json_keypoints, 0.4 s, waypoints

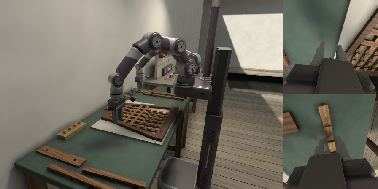R 571 -274 46, 0 0 -100, 2 -100 0, 34. L 340 555 130, 0 0 -100, 0 -100 0, 34. Base. Camera -95 1273 566, 36 -87 -33, -92 -39 1
{"right": {"points": [571.3, -274.2, 165.5, 570.4, -247.2, 45.5, 571.4, -301.4, 45.5]}, "left": {"points": [340.3, 555.6, 250.3, 339.8, 528.1, 130.4, 340.1, 582.6, 130.3]}, "base": [0.0, 0.0, 0.000]}

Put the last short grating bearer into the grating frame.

{"right": {"points": [570.4, -273.4, 135.9, 569.8, -246.4, 15.9, 570.9, -300.6, 15.9]}, "left": {"points": [339.7, 555.4, 250.7, 339.3, 527.9, 130.8, 339.5, 582.4, 130.7]}, "base": [0.2, 0.0, 0.000]}
